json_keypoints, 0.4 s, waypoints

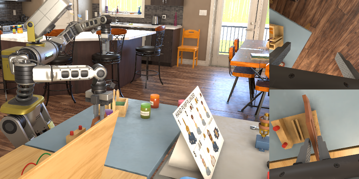R 469 -360 132, 0 0 -100, 95 -30 0, 18. L 350 390 305, 0 0 -100, 0 100 0, 110. Base. Camera 744 -1573 629, -9 95 -28, 99 11 2
{"right": {"points": [469.0, -360.3, 251.6, 451.1, -354.7, 131.6, 487.1, -365.9, 131.6]}, "left": {"points": [349.7, 390.2, 424.6, 349.7, 455.2, 304.6, 349.9, 325.2, 304.6]}, "base": [0.0, 0.0, 0.000]}

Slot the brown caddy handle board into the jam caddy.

{"right": {"points": [469.1, -360.7, 260.6, 459.6, -357.3, 140.6, 478.6, -363.4, 140.6]}, "left": {"points": [349.5, 389.9, 424.4, 349.6, 455.0, 304.5, 349.8, 325.0, 304.4]}, "base": [-0.3, 0.0, 0.000]}
